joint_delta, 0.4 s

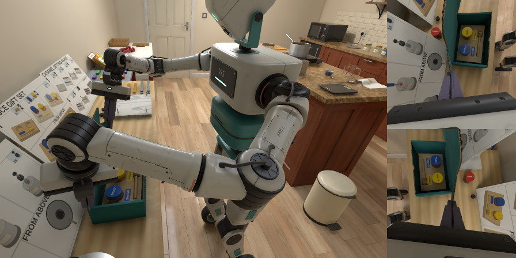R joints 75 28 -61 89 -107 90 -15, 564 -84 1017, 24 27 -93, 92 -37 13, 2. L joints 81 44 -66 71 -89 87 -57, 604 261 1017, 17 -32 -93, -98 -16 -13, 2. Torso joints 394. Base. Camera 470 652 1450, -28 -80 -54, -95 30 4

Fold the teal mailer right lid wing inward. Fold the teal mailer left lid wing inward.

R487497495567448512721498 L481548502614475464725498 B500500500
